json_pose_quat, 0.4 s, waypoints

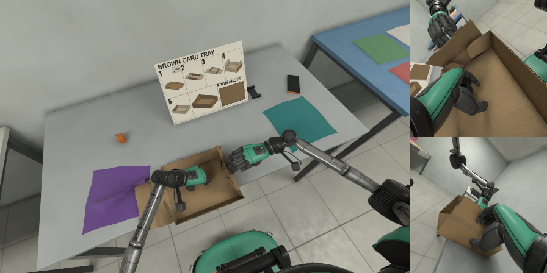R 423 -79 885, 1 57 -82, 2 82 57, 43, tips 15 17 124, 21 75 125, 4 76 125, -12 79 121, -28 81 109. L 436 83 817, 0 0 -100, -6 100 0, 27, tips 16 -18 124, 15 -75 125, 6 -44 73, -10 -40 64, -21 -39 58. Base. Camera 201 111 1601, 49 -15 -86, -34 -94 -4
{"right": {"position": [0.423, -0.079, 0.885], "rotation": [0.001, 0.009, 0.954, 0.300], "gripper": 0.043, "thumb": [0.015, 0.017, 0.124], "index": [0.021, 0.075, 0.125], "middle": [0.004, 0.076, 0.125], "ring": [-0.012, 0.079, 0.121], "little": [-0.028, 0.081, 0.109]}, "left": {"position": [0.436, 0.083, 0.817], "rotation": [0.002, -0.031, 1.000, 0.001], "gripper": 0.027, "thumb": [0.016, -0.018, 0.124], "index": [0.015, -0.075, 0.125], "middle": [0.006, -0.044, 0.073], "ring": [-0.010, -0.040, 0.064], "little": [-0.021, -0.039, 0.058]}, "base": [0.000, 0.000, 0.000]}

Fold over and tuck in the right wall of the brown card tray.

{"right": {"position": [0.425, -0.069, 0.880], "rotation": [0.003, 0.008, 0.953, 0.302], "gripper": 0.042, "thumb": [0.015, 0.018, 0.125], "index": [0.022, 0.075, 0.126], "middle": [0.004, 0.075, 0.126], "ring": [-0.013, 0.075, 0.121], "little": [-0.028, 0.077, 0.109]}, "left": {"position": [0.434, 0.085, 0.804], "rotation": [-0.002, -0.030, 1.000, -0.002], "thumb": [0.015, -0.017, 0.125], "index": [0.015, -0.076, 0.125], "little": [-0.021, -0.040, 0.057]}}
